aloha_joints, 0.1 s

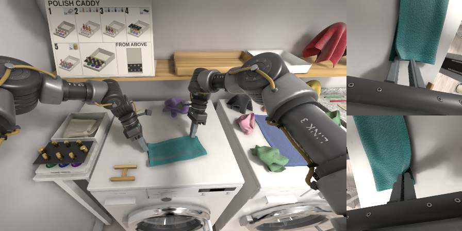R joints 101 1 -139 56 -54 59 -128, 587 -120 34, -37 18 -91, 92 19 -34, 3. L joints 101 16 -128 82 -41 41 -90, 532 99 26, -32 -37 -87, -90 -18 41, 20. Torso joints 703. Base. Head -3 41. Camera 134 -5 557, 75 -4 -66, -5 -100 0
[1.771, 0.286, -2.227, 1.437, -0.707, 0.711, -1.568, 0.18, 1.761, 0.013, -2.425, 0.969, -0.947, 1.035, -2.241, 0.03, 0.703, 0.000, 0.000, 0.000, -0.052, 0.720]

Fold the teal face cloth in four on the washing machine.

[1.770, 0.285, -2.228, 1.435, -0.707, 0.712, -1.569, 0.18, 1.760, 0.012, -2.428, 0.965, -0.946, 1.040, -2.243, 0.18, 0.703, 0.000, 0.000, 0.000, -0.051, 0.719]
